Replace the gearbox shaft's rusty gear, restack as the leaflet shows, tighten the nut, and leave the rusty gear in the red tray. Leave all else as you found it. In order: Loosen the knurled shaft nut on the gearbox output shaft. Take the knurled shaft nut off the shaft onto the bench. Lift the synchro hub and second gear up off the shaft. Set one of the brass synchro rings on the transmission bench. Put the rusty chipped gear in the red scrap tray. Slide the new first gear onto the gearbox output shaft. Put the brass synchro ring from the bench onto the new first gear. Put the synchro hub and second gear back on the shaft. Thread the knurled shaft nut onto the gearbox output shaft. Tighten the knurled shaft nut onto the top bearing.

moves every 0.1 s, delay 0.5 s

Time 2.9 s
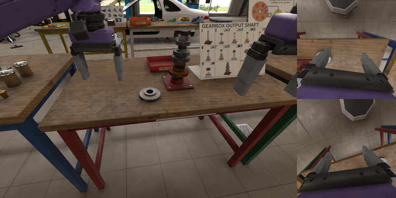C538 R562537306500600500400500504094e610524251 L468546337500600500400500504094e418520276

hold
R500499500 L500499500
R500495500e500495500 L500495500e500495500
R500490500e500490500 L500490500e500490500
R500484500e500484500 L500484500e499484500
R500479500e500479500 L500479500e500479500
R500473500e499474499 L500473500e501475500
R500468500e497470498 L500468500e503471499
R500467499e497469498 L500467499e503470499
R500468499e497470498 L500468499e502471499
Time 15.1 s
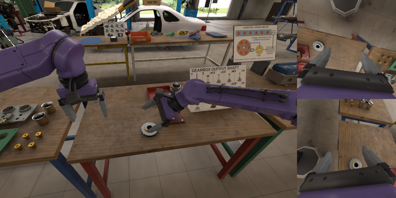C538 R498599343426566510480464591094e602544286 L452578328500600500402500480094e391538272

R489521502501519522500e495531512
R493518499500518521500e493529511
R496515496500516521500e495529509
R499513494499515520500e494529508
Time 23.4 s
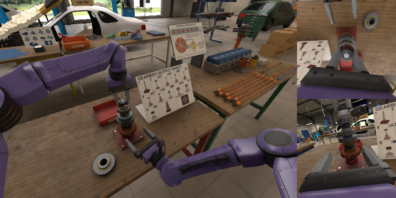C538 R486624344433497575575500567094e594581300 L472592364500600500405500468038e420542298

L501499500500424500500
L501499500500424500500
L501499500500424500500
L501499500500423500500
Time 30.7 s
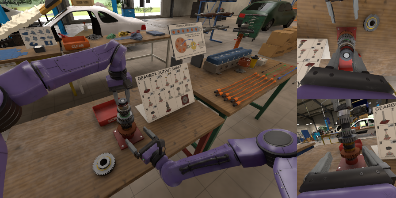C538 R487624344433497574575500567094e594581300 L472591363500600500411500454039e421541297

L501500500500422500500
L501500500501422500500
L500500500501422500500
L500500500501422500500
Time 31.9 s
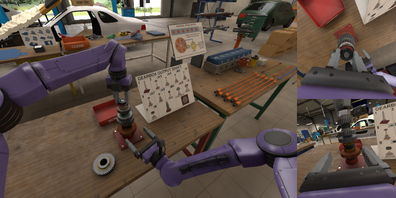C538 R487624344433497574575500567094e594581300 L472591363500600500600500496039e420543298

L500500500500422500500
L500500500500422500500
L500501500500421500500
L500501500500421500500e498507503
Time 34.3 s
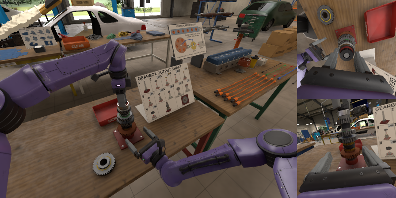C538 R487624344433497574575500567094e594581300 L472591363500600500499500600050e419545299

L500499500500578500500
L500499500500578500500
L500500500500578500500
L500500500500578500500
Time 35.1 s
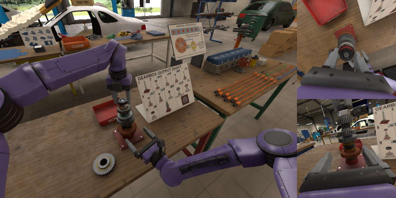C538 R487624344433497575575500567094e594581300 L472591363500600500598500482050e420543298

L500500500500578500500
L500500500500578500500
L500500500500578500500
L500499500500578500500
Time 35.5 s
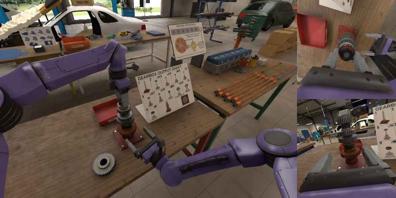C538 R487624344433497574575500567094e594581300 L472591363500600500549500413050e420542298

L500499500500578500500
L500499500500574500500
L500500499500554501500
hold
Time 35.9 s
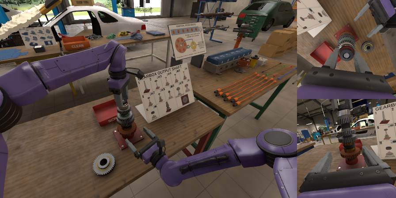C538 R487624344433497574575500567094e594581300 L472591363500600500464500407050e420542298

hold
L500500500499503500500
hold
hold
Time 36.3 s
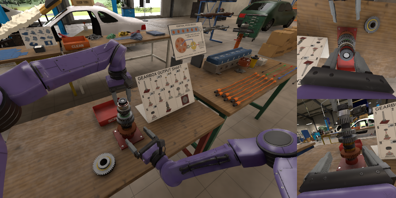C538 R487624344433497574575500567094e594581300 L472591364500600500406500466050e420542298

hold
hold
hold
L501500500501475500460
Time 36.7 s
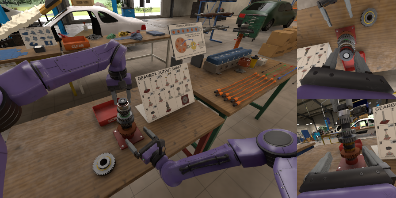C538 R486624344433497575575500567094e594581300 L472591363500600500401500483050e420541297

L501500500501451500460
L500500500500431500461
L500500500500424500500
L500500500500422500500
L500500500500422500500
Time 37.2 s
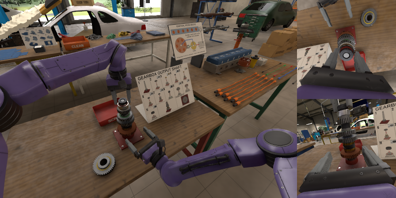C538 R487624344433497575575500567094e594581300 L472591363500600500402500482050e421541298

L500500500500422500500
L500500500500422500500
L500500500501421500500
L500500500501421500500
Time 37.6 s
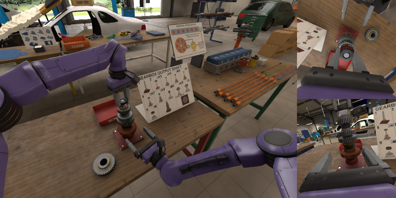C538 R487624344433497575575500567094e594581300 L472591364500600500439500421039e421542298

L500500500501421500500
L500500500501422500500
L500500500501422500500
L500500500500422500500
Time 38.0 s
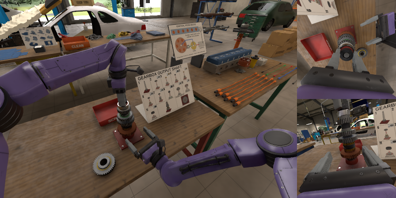C538 R487624344433497575575500567094e594581300 L472591363500600500522500402039e420542298

L500500500500422500500
L500500500500422500500
L500500500500421500500
L500500500500421500500
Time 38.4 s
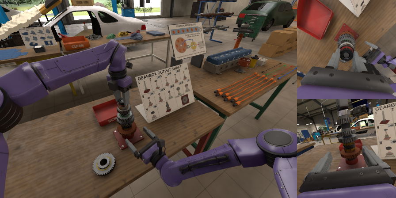C538 R487624344433497575575500567094e594581300 L472591363500600500589500455039e420542298

L500500500500421500500
L500500500500422500500
L500500500500422500500
L500500500500422500500
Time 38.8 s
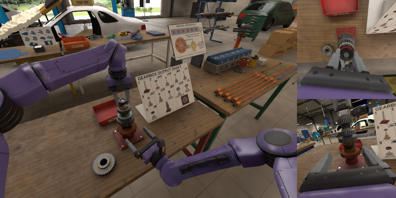C538 R486624344433497575575500567094e594581300 L472591363500600500592500540039e420543298

L500500500500422500500
L500500500500422500500
L500500500500421500500
L500500500500425500500
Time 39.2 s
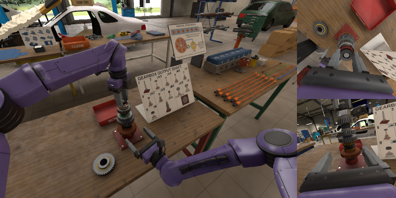C538 R487624344433497575575500567094e594581300 L472591363500600500527500596039e420544299

L500500500500446500500
L500500500500470500500
hold
hold
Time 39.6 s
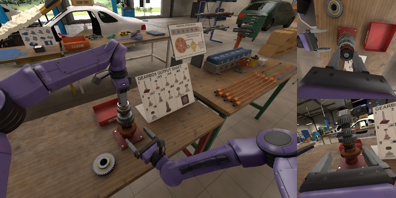C538 R487624344433497575575500567094e594581300 L472591363500600500443500582039e419545299

hold
hold
hold
hold
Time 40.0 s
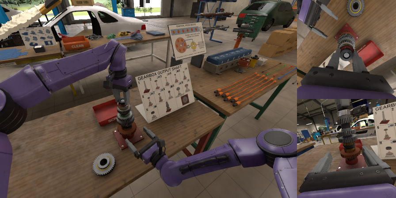C538 R487624344433497575575500567094e594581300 L472591363500600500407500538039e419545299

L500501500
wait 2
L500501500500525500511
L500501500500549500500
L500501500500569500500
L500500500500576500500
L500500500500578500500
L500499500500578500500
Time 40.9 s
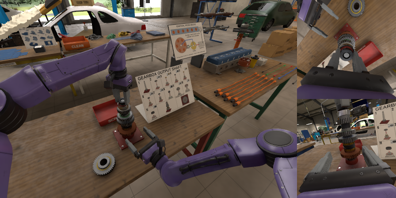C538 R486624344433497575575500567094e594581300 L472591364500600500407500537040e419545299

L500499500500578500500
L500500500500578500500
L500500500500578500500
L500500500500578500500
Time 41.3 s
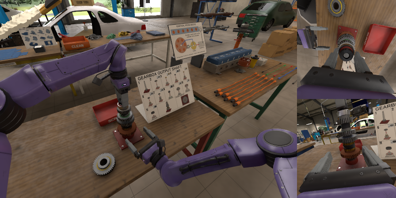C538 R487624344433497574575500567094e594581300 L472591364500600500456500590050e419545299

L500499500500578500500
L500499500500578500500
L500500500500578500500
L500500500500578500500
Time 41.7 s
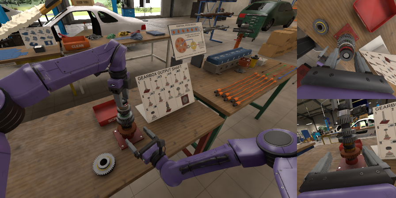C538 R487624344433497575575500567094e594581300 L472591364500600500541500591050e420544299

L500500500500578500500
L500500500500578500500
L500500499500579500500
L501500499500579500500
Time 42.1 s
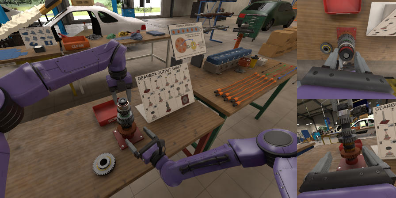C538 R487624344433497575575500567094e594581300 L472591364500600500596500526050e420543298

L501500499500578500500
L500500500500578500500
L500500500500578500500
L500500500500578500500
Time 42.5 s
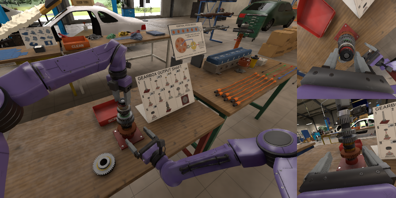C538 R487624344433497574575500567094e594581300 L472591364500600500582500443050e420542298

L500499500500578500500
L500499500500578500500
L500500500500578500500
L500500500500574500500
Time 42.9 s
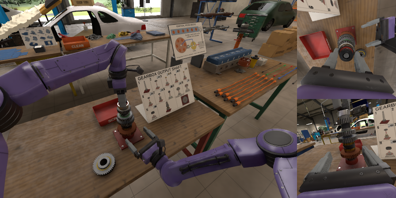C538 R486624344433497574575500567094e594581300 L472591363500600500507500400050e420542298

L500500500500554501500
L500500500500530501500
hold
hold
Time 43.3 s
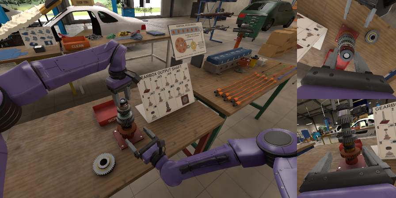C538 R487624344433497575575500567094e594581300 L472591363500600500428500431050e420542298

hold
hold
L500500500500476500460
L500499500500451500460
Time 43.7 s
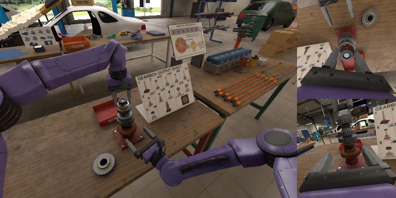C538 R487624344433497575575500567094e594581300 L472591364500600500402500481050e421541297

L500499500500431499460
L500499500500424499490
L500499500500423499490
L501499500500422500490
L501499500500422500500
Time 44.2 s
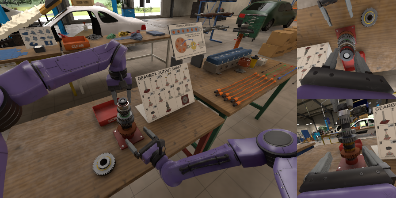C538 R487624344433497575575500567094e594581300 L472591364500600500402500478046e421541298

L501499500500422500500
L501499500500422500500
L501499500500422500500
L501499500501422500500
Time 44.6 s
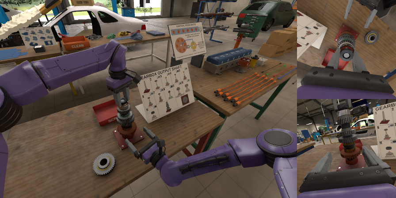C538 R487624344433497575575500567094e594581300 L472591364500600500448500415039e421542298

L500499500501422500500
L500499501500422500500
L500499501500422500500
L500499501500422500500
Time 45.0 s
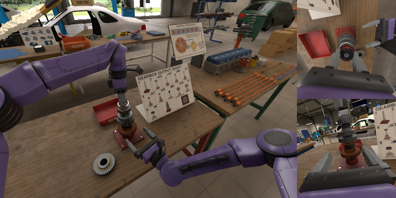C538 R487624344433497575575500567094e594581300 L472591363500600500532500405039e421542298

L500499501500422500500
L500499501500422500500
L500499501500422500500
L500499501500422500500
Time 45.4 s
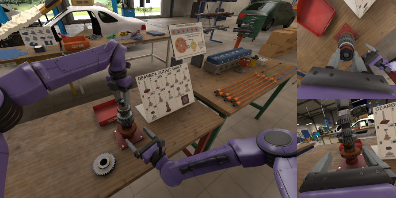C538 R487624344433497575575500567094e594581300 L472591363500600500593500464039e420542298

L500499501500422500500
L500499501500422500500
L499499501500422500500
L499499500500421500500
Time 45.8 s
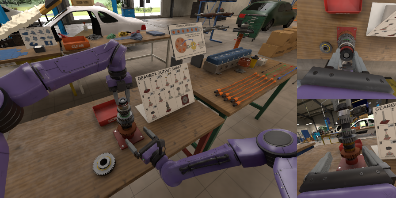C538 R487624344433497574575500567094e594581300 L472591363500600500587500549039e420543298

L499499500500421500500
L499499500500422500500
L499499500500426500500
L500499500500446500500
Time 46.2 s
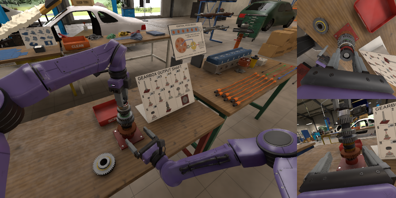C538 R487624344433497575575500567094e594581300 L472591363500600500518500598039e420544299

hold
hold
hold
hold
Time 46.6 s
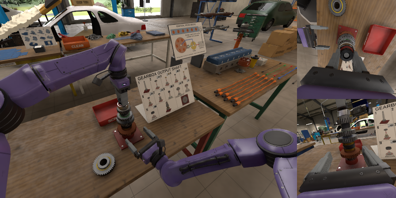C538 R486624344433497574575500567094e594581300 L472591363500600500435500576039e419544299

hold
hold
hold
L500498500
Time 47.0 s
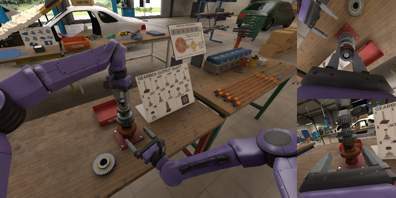C538 R487624344433497575575500567094e594581300 L472591364500600500408500539039e419545299

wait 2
L500498500500524500511
L500498500500549500500
L500498499500569500500
L500500499500576500500
L500501500500578500500
L500500500500579500500
L500500500500579501500
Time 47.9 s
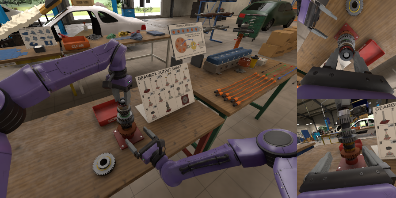C538 R487624344433497574575500567094e594581300 L472590364500600501413500549050e419545299

L500500500500579501500
L500500500500579500500
L500500500500579500500
L500500500500579500500
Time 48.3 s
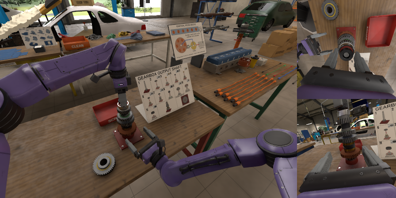C538 R487624344433497575575500567094e594581300 L472590364500600500478500598050e419544299

L500500500500579500500
L500500500500579500500
L500499500500579500500
L500499500500579500500
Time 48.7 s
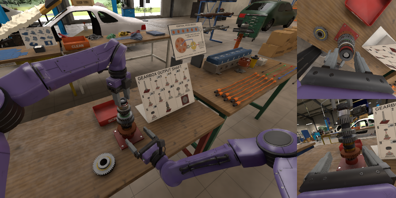C538 R486624344433497575575500567094e594581300 L472590364500600500562500578050e420543298

L500499499500575500500
L500500500500554500500
L500500500500530500500
hold
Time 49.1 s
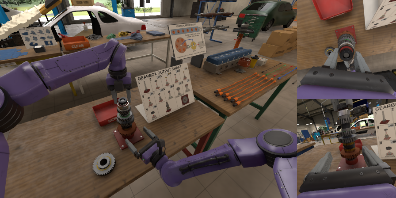C538 R486624344433497575575500567094e594581300 L472590364500600500600500501050e420542298

hold
hold
hold
L500500499500475500460
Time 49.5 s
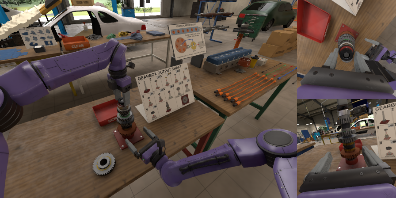C538 R486624344433497574575500567094e594581300 L472590364500600500573500432050e421542298

L500499500500450500460
L500499500500430500460
L500499500500423500490
L500499500500421500490
L500499500500421500490
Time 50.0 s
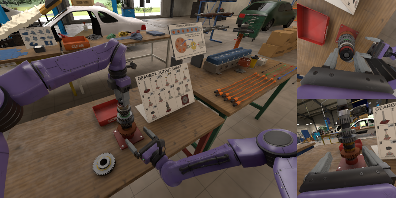C538 R487624344433497575575500567094e594581300 L472590364500600500569500428050e421542298

L500499500500421500500
L500499500500421500500
L500498500500420500500
L500498500500420500500
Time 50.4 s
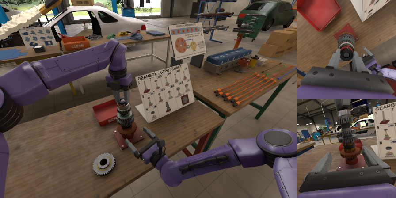C538 R487624344433497575575500567094e594581300 L472590364500600500599500483038e421542298

L500498500500421500500
L500498500500421500500
L500498500500421500500
L500498500500420500500
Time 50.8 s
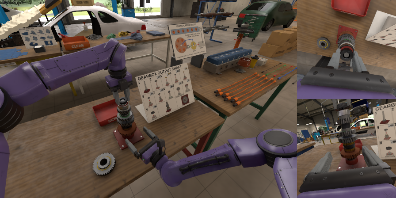C538 R487624344433497575575500567094e594581300 L472590364500600500575500566038e420543298

L500497500500421500500
L500499500500425500500
L500499500500446500500
L500500500500469500500
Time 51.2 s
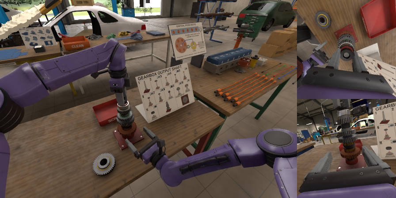C538 R487624344433497574575500567094e594581300 L472590363500600500496500600038e420543298

hold
hold
hold
hold
